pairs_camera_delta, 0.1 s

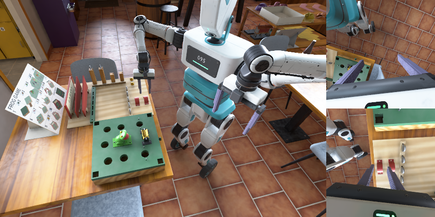R -122 -116 1223, -2 69 72, -100 0 -4, 49. L 254 41 685, -2 68 73, 65 56 -51, 128. Base. Camera 939, 2 -69 -73

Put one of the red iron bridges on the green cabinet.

R: position x=-3 y=+3 z=+38 rotation rx=+0.2 ry=-5.2 rz=-5.7 | L: position x=+0 y=+0 z=+0 rotation rx=-0.1 ry=+0.0 rz=+0.0 | base forward=+0 left=+0 turn_left=+0.0
